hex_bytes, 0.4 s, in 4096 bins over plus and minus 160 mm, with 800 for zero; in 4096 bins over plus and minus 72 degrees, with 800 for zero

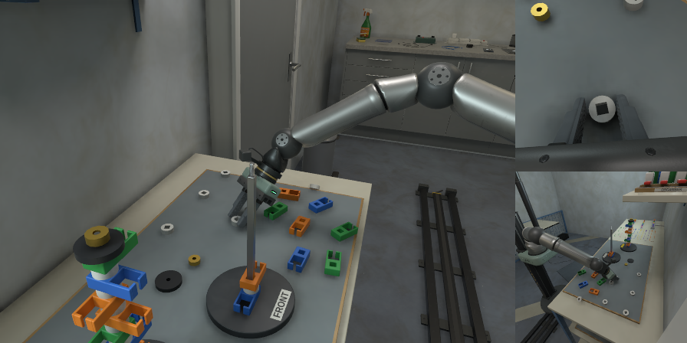R -41 537 775, -54 77 -35, -54 0 84, 35. Base. Camera 566, 1 46 89, 100 -2 0

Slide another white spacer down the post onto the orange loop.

8207FE7D87FC7FF7FDFFF800800800
